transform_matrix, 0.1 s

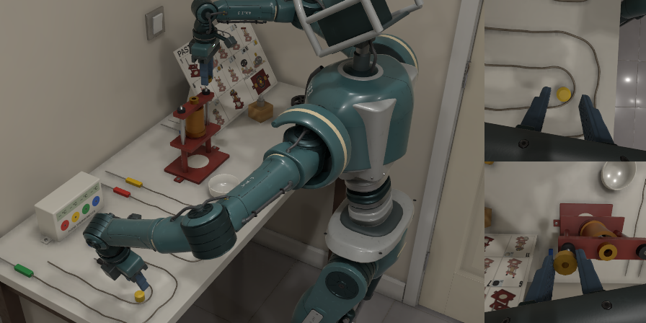R 541 -126 1119, -1 0 -100, -24 97 0, 29. L 344 470 914, -6 -34 -94, -99 17 0, 40. Base. Camera -448 1280 2021, 43 -70 -57, -85 -52 0
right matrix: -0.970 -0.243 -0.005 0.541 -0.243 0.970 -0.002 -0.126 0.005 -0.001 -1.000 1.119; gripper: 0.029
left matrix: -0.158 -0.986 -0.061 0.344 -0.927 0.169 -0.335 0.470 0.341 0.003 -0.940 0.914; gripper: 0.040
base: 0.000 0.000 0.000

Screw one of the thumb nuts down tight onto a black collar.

right matrix: -0.963 -0.268 -0.002 0.544 -0.268 0.963 0.002 -0.122 0.001 0.002 -1.000 1.108; gripper: 0.017
left matrix: -0.158 -0.986 -0.060 0.344 -0.927 0.169 -0.335 0.470 0.340 0.003 -0.940 0.914
